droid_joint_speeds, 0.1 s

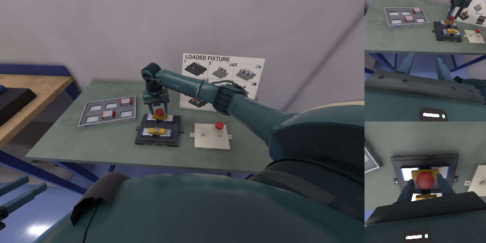R joints 63 18 -63 63 -121 93 58, 569 -136 95, 0 0 -100, -33 -94 0, 57. L joints -37 49 31 136 -96 53 -30, 359 278 201, 61 -56 -56, -67 -74 0, 54. Torso joints 486. Base. Head -26 50. Camera 99 -34 570, 58 -28 -76, -44 -90 0

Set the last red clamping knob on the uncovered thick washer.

[0.11, 0.12, 0.04, 0.24, 0.11, 0.21, -0.09, 0.48, -0.01, 0.00, 0.00, 0.01, 0.00, 0.00, 0.00, 0.51, 0.001, 0.000, 0.000, 0.00, 0.00, 0.00]
